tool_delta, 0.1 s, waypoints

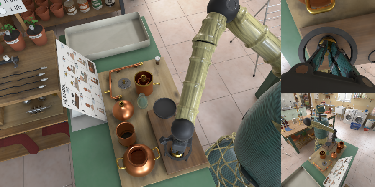R 103 1043 343, -1 100 0, 21 0 98, 14. Camera 1903, -5 85 53, 100 6 0

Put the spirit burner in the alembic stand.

R500500501500500500516
